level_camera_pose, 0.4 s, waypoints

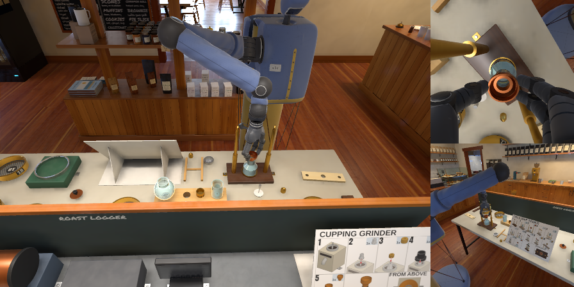R 193 810 862, 1 100 0, 64 -1 77, 47, tips 0 -35 176, 15 34 178, -15 35 178. Base. Camera 1763, 1 65 76, 100 -1 0
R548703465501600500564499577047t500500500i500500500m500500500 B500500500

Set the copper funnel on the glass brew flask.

R548705466501600500564500577032t500519494i500486496m500485496
